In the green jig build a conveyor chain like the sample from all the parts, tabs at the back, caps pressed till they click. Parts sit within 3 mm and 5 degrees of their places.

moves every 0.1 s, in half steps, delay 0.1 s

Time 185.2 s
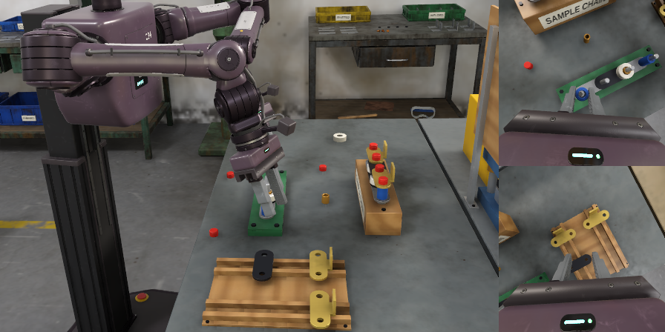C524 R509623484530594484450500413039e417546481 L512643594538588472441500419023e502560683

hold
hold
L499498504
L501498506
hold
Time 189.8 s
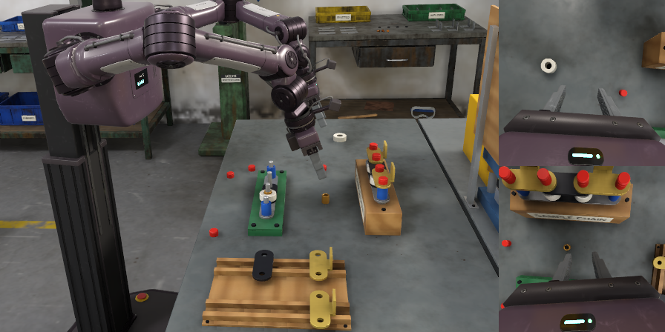C524 R542642561534594503509500400039e464548515 L557642656537593498496499400062e484562712

R519550553500488500500 L561510587500474503500
R509562525 L558518582502474504500
R501552506 L539538557502482501500
R498534499 L522558530500492500500
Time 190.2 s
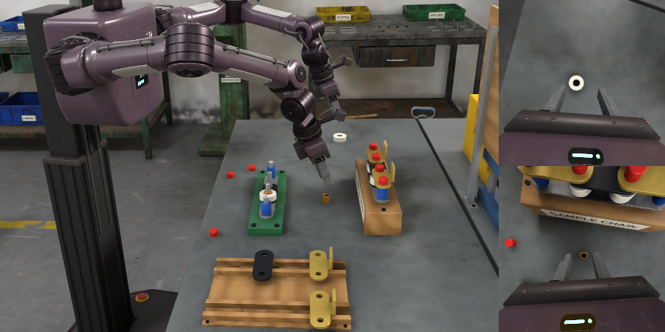C524 R545654569533594505515500401039e469556522 L569648673534594504514500401062e486564711

R496514499 L506554515
L500536503
L497516498
hold
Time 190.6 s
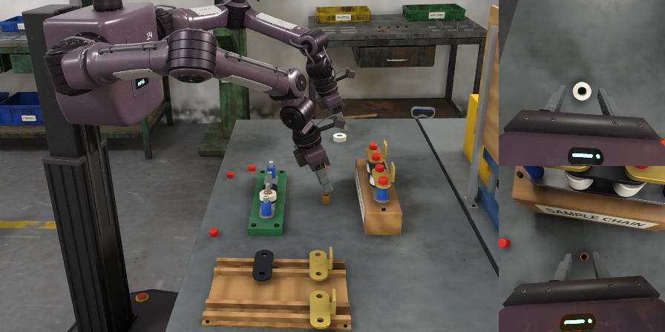C524 R545656569534594505515500401039e470557522 L571657675534594505514500401062e487567709

hold
hold
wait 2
R497500495 L495498496
hold
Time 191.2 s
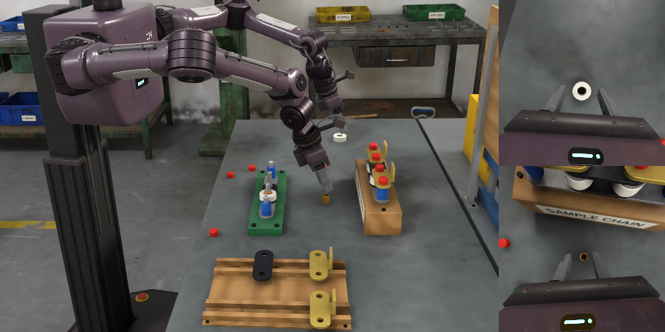C524 R545656569534594505515500401039e469557522 L570657674534594504514500401062e487567710

hold
R497498498
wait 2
R496504499
R497512498
